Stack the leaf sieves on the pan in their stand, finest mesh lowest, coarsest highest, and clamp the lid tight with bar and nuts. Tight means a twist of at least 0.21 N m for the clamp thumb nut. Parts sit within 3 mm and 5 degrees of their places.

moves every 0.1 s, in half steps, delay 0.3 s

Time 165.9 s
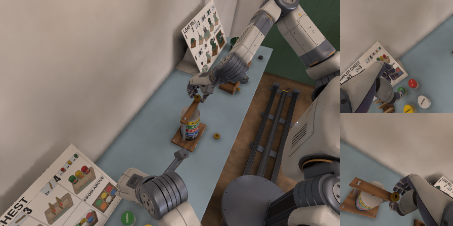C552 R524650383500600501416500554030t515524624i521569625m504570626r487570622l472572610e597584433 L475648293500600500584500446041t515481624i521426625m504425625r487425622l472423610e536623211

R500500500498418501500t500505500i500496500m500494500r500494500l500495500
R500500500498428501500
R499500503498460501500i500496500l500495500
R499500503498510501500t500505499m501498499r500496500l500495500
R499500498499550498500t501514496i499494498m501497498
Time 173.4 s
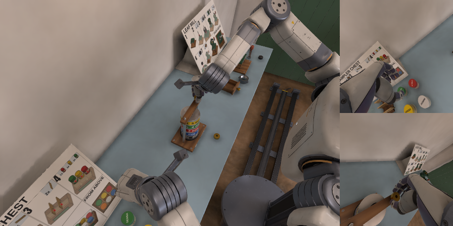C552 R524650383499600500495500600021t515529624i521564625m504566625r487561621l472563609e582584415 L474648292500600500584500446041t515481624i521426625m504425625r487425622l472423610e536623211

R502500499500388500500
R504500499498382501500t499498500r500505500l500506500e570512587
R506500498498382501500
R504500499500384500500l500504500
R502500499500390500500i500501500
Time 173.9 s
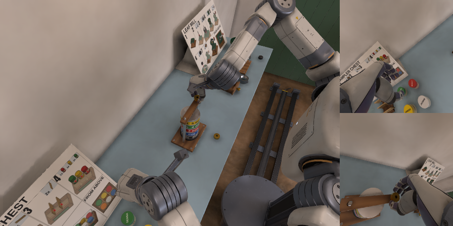C552 R524650383500600500445500584028t516526624i521568625m504570625r487565621l472567609e590582424 L475648292500600500584500446041t515481624i521426625m504425625r487425622l472423610e536623211

R502500499498398501500
R503500501496408501500
R501500502498418501500t499504501i500497501m500495500r500495500l500495500
R501500502498428501500e507542519
R500500500498464501500t500505500i500496500m500495500l500495500
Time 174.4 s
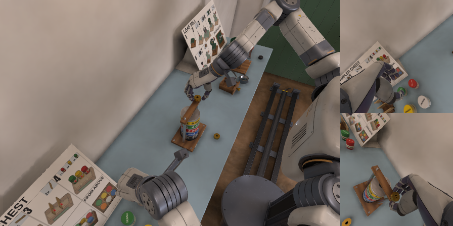C552 R525650383501600501400501495030t516525624i521569625m504570625r487570621l472572609e606593445 L475648293500600500584500446041t515481624i521426625m504425625r487425622l472423610e536623211

R497500499498516501500t500503499i500499499m500499499r500496500l500496500
R499498498500554500500t501507498i500497499m501499499
R499498498500574500500t501511497i500496499m501498499
R497500499500582500500t502515495i500493498m500496498e476464471
R496500500500594500500t502516495i499492498m500494498e455472462
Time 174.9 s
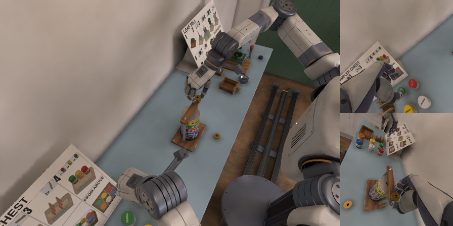C552 R525650383500600500410500456023t515528625i521566625m504566626r487565621l472566609e609600449 L474648293500600500584500446041t515481624i521426625m504425625r487425622l472423610e536623211

R496500500500606500500t502517495i499490498m500493498r500498500l500498500
R494500500503612501500i499490497
R494500502502616499500e430452407
R496500501502620499500t502516495i500492498m500495498
R497500503502622499500t502514496i500494499m500496499e434480406
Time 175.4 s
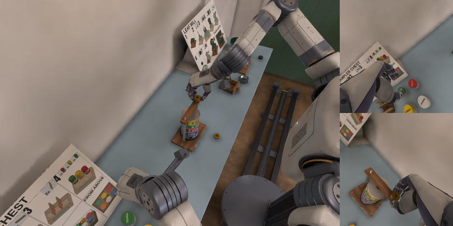C552 R525650383500600499406501535020t515531624i521565625m504566625r487562621l472564609e600590439 L475648293500600500584500446041t515481624i521426625m504425625r487425622l472423610e536623211

R497500503502604499500t501507498i500497499m500498499
R499500503501580497500t501500500i499500500m501500500
R499500503499534498500t500498500i499502500m500502500r500502500l500502500
R501500502499482498500t501496500i500504500m500504500r500505500l500505500
R503500501500436500500
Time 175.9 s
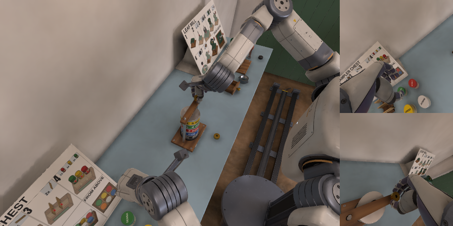C552 R524650383499600500485500599020t514530624i522565625m503566625r487560621l472563609e584583417 L475648292500600500584500446041t515481624i521426625m504425625r487425622l472423610e536623211

R504500499500402500500i500501500m500501500
R503500497500386500500t500499500r500505500l500506500e562502577
R503500497500382500500t500499500i500501500r500505500l500505500
R504498499500384500500i500501500
R504500499498384501500m500501500
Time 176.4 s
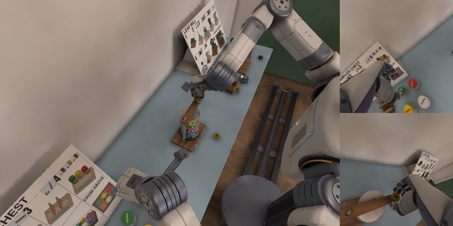C552 R524650383500600500459500591029t515525624i521569625m504570625r487565621l472567609e587583422 L475648292500600500584500446041t515481624i521426625m504425625r487425622l472423610e536623211

R503502501498390501500
R503500501498404501500
R501500502498410501500t500503500i500497500m500496500r500497500l500496500
R501500502498422501500t500504500i500496500m500495500r500495500l500495500
R501500502498436501500t500504500i500495500m500495500r500495500l500495500e506536515
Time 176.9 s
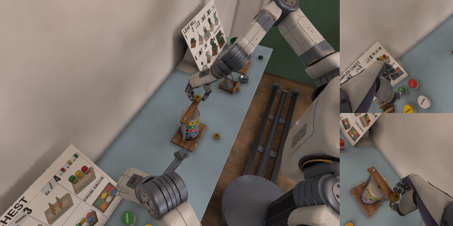C552 R525650383500600500400500508030t515524624i521569625m504570625r487570622l472572609e605593443 L475648293500600500584500446041t515481624i521426625m504425625r487425622l472423610e536623211

R498500501497480499500t500502500i500499500m501500500r500495500l500495500
R499500498499528498500t501511497i500495498m501498498
R501500497500562500500t502522493i499490497m500495498
R499500498500580500500t503520493m500495498
R497500499500590500500t504521493i499489497m500494498e468456463
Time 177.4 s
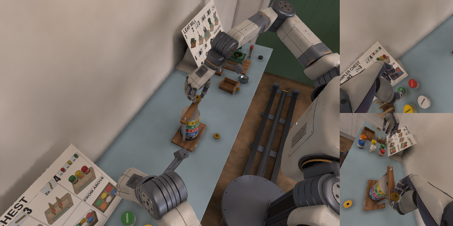C552 R525650383500600500413500451023t515527624i521566626m504566626r487564622l472566609e609602449 L474648293500600500584500446041t515481624i521426625m504425625r487425622l472423610e536623211

R496500500502600499500t503520493i500487496m501493498
R494500500502610499500i500486495m501491497r500498500l500498500
R494500500502616499500t502519494i499487496m500492498
R494500502502618499500t502518494i499489497m500493498
R495500504502620499500t502517495i499490498e430478409
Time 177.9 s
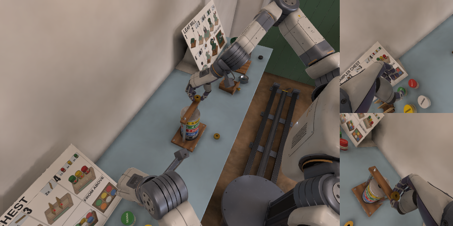C552 R525650383500600499403501523020t515531623i521566625m504566625r487562621l472564609e603591441 L475648293500600500584500446041t515481624i521426625m504425625r487425622l472423610e536623211

R497500503502616499500t501512497i499493499m500496499
R497500503502596499500t500505499i500498499m500499500
R499500503502568499500t500499500i500501500m500501500r500501500l500501500e469498454
R501500502502538499500t501498500i500504500m500503500r500504500l500504500
Rt502498500i500504500m500503500r500504500l500504500
